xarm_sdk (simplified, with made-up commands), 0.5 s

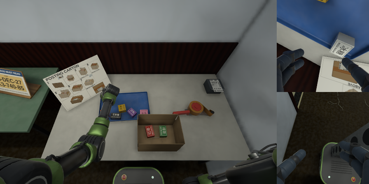R -36 -286 115, -59 2 -81, -19 97 15, 67, tips 0 -43 145, 12 41 146, -12 41 147. L 679 212 107, 60 -6 -80, -31 90 -30, 76, tips 0 47 146, 12 -45 147, -12 -45 146. Base. Head 0 55. Camera 105 -1 959, 57 0 -82, 0 -100 0
right.set_servo_cartesian([-36.0, -286.0, 114.8, 169.4, -34.4, -163.2])
right.set_gripper_position(455)
right.move_thumb(0.0, -43.3, 145.3)
right.move_index(11.5, 41.2, 146.2)
right.move_middle(-11.5, 41.4, 146.7)
left.set_servo_cartesian([678.7, 212.3, 107.0, -159.6, 31.6, -150.0])
left.set_gripper_position(510)
left.move_thumb(0.0, 47.2, 145.9)
left.move_index(11.5, -45.5, 146.6)
left.move_middle(-11.5, -45.5, 146.5)
base.move(0.0, 0.0, 0.0)
head.move(0.1, 55.0)

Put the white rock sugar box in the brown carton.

right.set_servo_cartesian([-35.7, -285.7, 114.9, 169.4, -34.5, -163.2])
right.set_gripper_position(461)
right.move_thumb(0.0, -43.4, 145.2)
right.move_index(11.5, 41.5, 146.2)
right.move_middle(-11.5, 41.7, 146.7)
left.set_servo_cartesian([698.6, 252.4, 97.8, -171.8, 30.0, -169.4])
left.set_gripper_position(513)
left.move_thumb(0.0, 47.7, 145.8)
left.move_index(11.5, -45.8, 146.7)
left.move_middle(-11.5, -45.8, 146.5)
base.move(-0.1, -0.1, 0.0)
